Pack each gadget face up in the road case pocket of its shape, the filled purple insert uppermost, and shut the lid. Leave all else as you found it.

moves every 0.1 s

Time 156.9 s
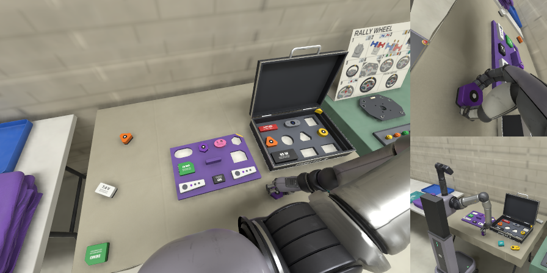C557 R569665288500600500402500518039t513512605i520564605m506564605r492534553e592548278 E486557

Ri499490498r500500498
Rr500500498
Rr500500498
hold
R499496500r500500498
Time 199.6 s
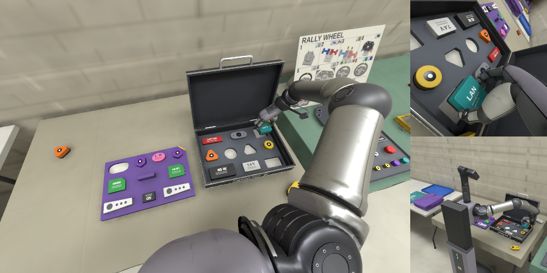C557 R565649358507600500403507478049t513507605i520568605m506568605r492536547e573561305 E486557

R500525509501503500500
hold
R500504500501501500500
hold
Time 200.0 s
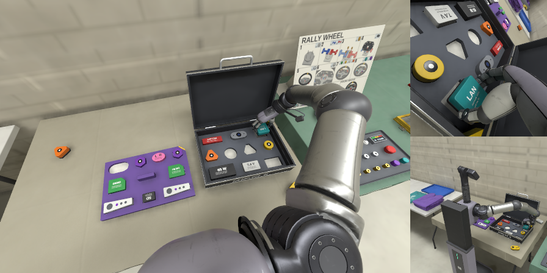C557 R565654359506600501402507480049t513507605i520568605m506568605r492536547e572568307 E486557

Rt502518498i499492499
hold
R499502499
R498505499
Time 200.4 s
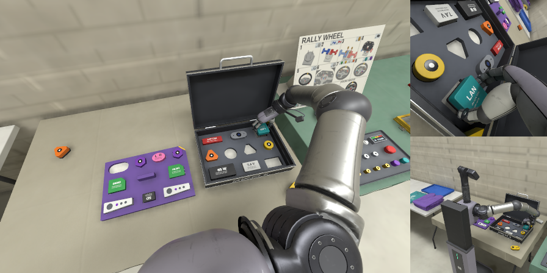C557 R566655359507600501402507480049t513507605i520568605m506568605r492536547e572568307 E486557

R498509499
R499510499
R499510499
R499509499
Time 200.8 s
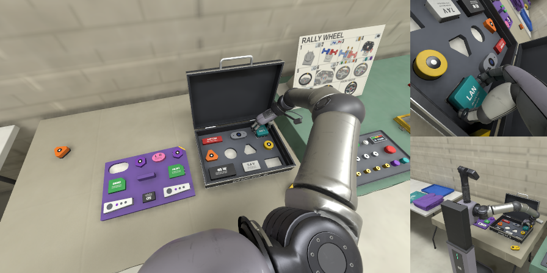C557 R565659359507600501402507480049t513507605i520569605m506568605r492536547e571570308 E486557

R500507499
R500504499501500500500
hold
hold
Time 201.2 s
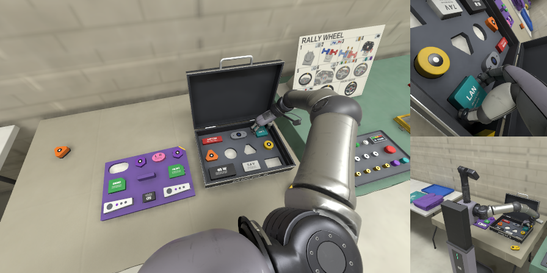C557 R565660359506600502402507480049t514507605i520568605m506568605r492536547e571572308 E486557

hold
Rt500513499i499494500m499493499
Rt500505500i500498500m500498500
Rt500499500i500501500m500501500
Rt500498500i500502500m500502500
Rt500497500i500504500m500503500
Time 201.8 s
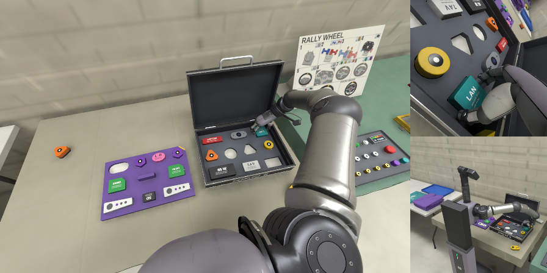C557 R565660359506600502402507480053t513504604i520570605m505570605r492536547e571572308 E486557

Rt500496500i500505500m500505500
hold
Rt500499500i500504500m500504500
Ri500503500
Rm501503500
hold
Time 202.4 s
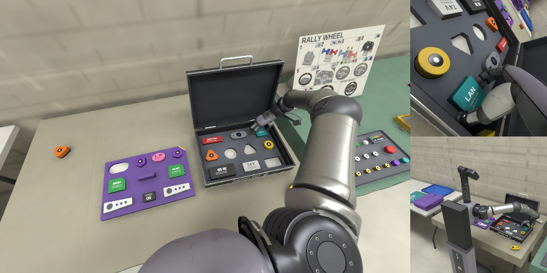C557 R565660359506600502402507480061t513502605i520575605m506575605r492536547e571572308 E486557

hold
R499498499
R499488499500500500500m500500501
R499475497500502500500
R497462489500510500500t500501500m499500500r500499503e515459484
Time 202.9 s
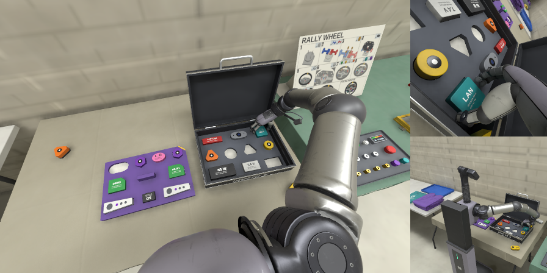C557 R565657359506600502402506480061t513502605i520576605m506576605r492536547e572569307 E486557

R495457477500520501500r500499504e524446471
R492466465500530502500r500500505
R490479458500537503500r500499505
R489491454500540503500r500499504
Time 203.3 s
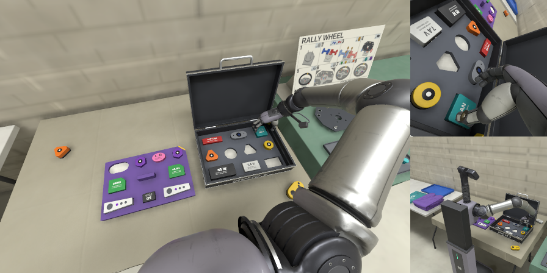C557 R564646351506600501401506508061t513502604i520576605m505576605r492535552e580552296 E486557

R488496454500540503500t499501500r500499503
R488498454500540503500
R488499456500539502500r500500501
R490499464500532502500
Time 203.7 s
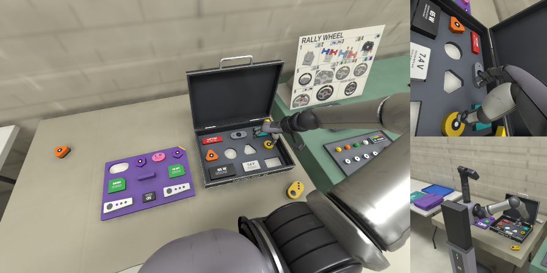C557 R560645336502600499414502552060t512503604i520576605m505576605r492534555e588543281 E486557

R492499474500523501500e508491475
R494499482501516501500e502492486
R496499485501513501500e496489494
R497500486500512500500e493488498
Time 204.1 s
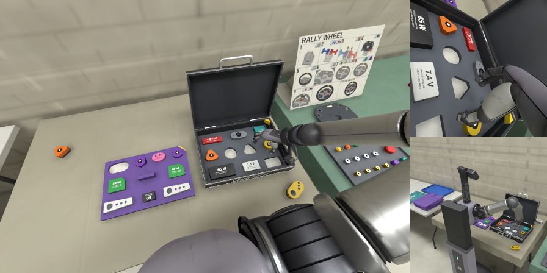C557 R558645329500600500429500570060t512503604i520576605m505576605r492534555e590540274 E486557

R497500485500512500500e490487501
R496499484499512501500e467475522
R498499484499513500500e433466550
R498500489501512499500e411471566
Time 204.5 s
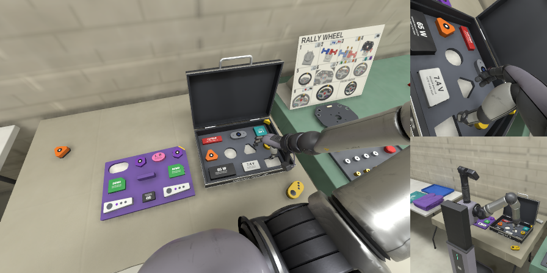C557 R557645323499600499439500579060t512503604i520576605m505576605r492534555e580533280 E486557

Re428486553
hold
R500500500501502500500
hold
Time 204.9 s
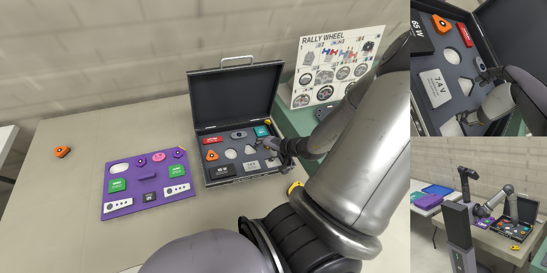C557 R557645322500600500444500583060t512503604i520576605m505576605r492534555e563529293 E486557

R499499499
hold
hold
B501503503
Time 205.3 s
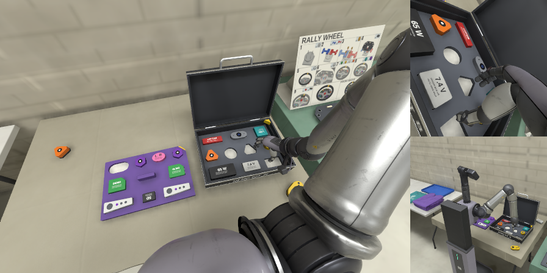C557 R557645322500600500445500583060t512503604i520576605m505576605r492534555e563529293 E486557

B504510511
B507520522
B510530533
B513540542
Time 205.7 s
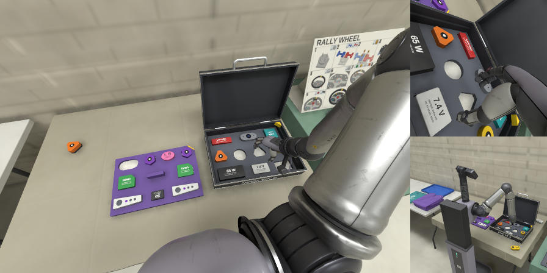C557 R556645322500600500445500583060t512503604i520576605m505576605r492534555e558529294 E486557

B515547550
B517553558
B518559564
B519563568
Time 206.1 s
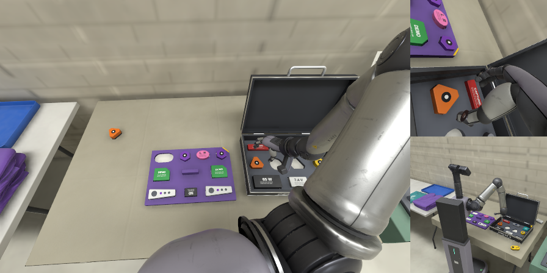C557 R556645322500600500445500583060t512503604i520576605m505576605r492534555e562529293 E486557

B519565570
B519566572
B519566571
B519564569
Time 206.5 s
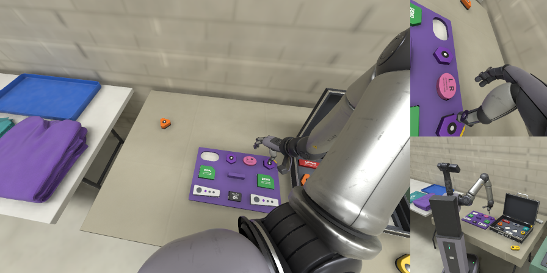C557 R557645322500600500445500583060t512503604i520576605m505576605r492534555e563529292 E486557

B518560565
B517555559
B515548552
B513540544
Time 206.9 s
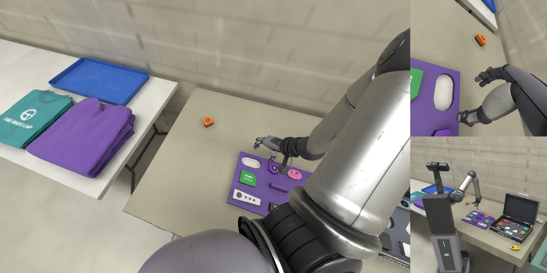C557 R557645322500600500445500583060t512503604i520576605m505576605r492534555e560529294 E486557

B510532535
B508523525
B505513515
hold
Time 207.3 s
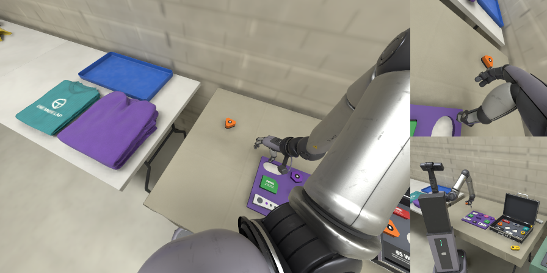C557 R558645322500600500445500583060t512503604i520576605m505576605r492534555e564529293 E486557

hold
hold
hold
hold
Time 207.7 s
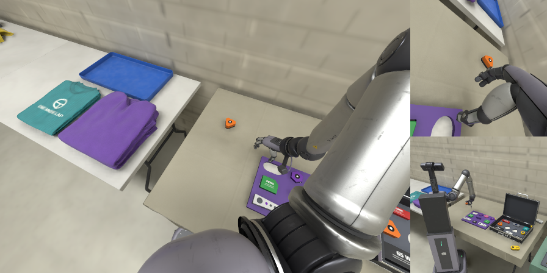C557 R557645322500600500445500583060t512503604i520576605m505576605r492534555e562529293 E486557

hold
hold
R494502510500507500500e489502508
R488504522500515500500e474505518
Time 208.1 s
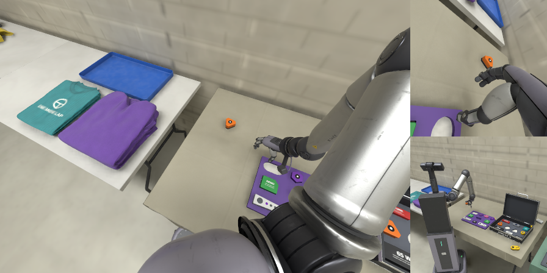C557 R557645323500600500446500584060t512503604i520576605m505576605r492534555e562529293 E486557

R479507539500525500500e449510531
R473510552500534500500e426516536
R469513560500539499500e408523534
R466515563500542500500e399530525
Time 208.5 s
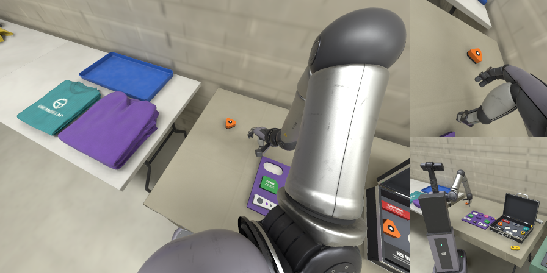C557 R551648335500600499471501596060t512503604i520576605m505576605r492534555e542533304 E486557

R464515564501543500500e399536514
R463515565501543500500e404543504
R462514564502543500500e416548497
R462513562502541500500
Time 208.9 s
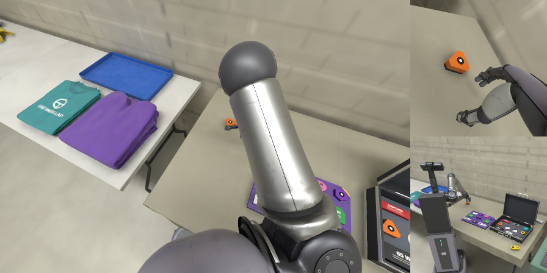C557 R540653359500600498524501597060t512503604i520576605m505576605r492534555e512546307 E486557

R468510552502535500500
R476507540502527500500
R486503524501517500500
hold
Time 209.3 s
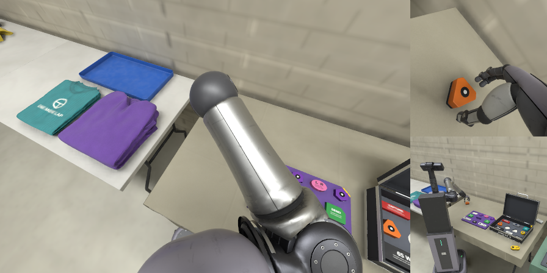C557 R531657373500600500555501583060t512503604i520576605m505576605r492534555e502557307 E486557

hold
hold
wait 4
R501499499
hold
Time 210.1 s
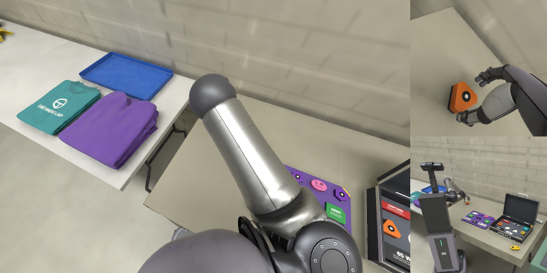C557 R531657374500600500557500582060t512503604i520576605m505576605r492534555e502557307 E486557

hold
hold
hold
R499505499
R498512499
